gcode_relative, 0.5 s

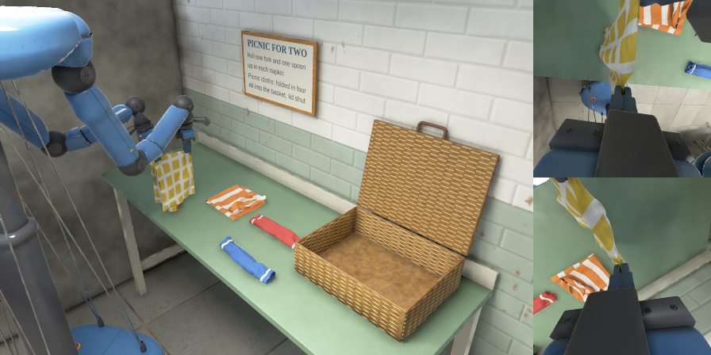R 558 -275 1067, 24 17 -96, 69 66 29, 2. L 443 -194 1069, 1 -23 -97, -55 -82 19, 4. Base. Camera -880 -1072 1772, 84 26 -47, 28 -96 -3

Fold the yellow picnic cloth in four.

T1 G91 G1 X0.4 Y-0.1 Z-0.3 A0.0 B0.0 C0.0 S3.4
T2 G91 G1 X0.4 Y-0.1 Z-0.2 A0.0 B0.0 C0.0 S4.6
M100 (base) -0.7 0.3 0.0
